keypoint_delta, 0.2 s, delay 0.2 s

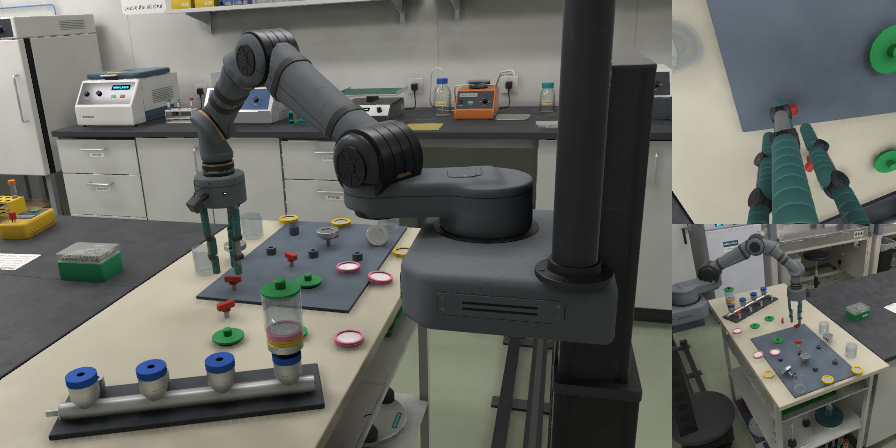R -253 495 1276, 0 100 0, 95 0 30, 39. Base. Camera 564, -2 31 95, 100 6 0

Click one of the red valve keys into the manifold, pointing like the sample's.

R502517501500499499500499500
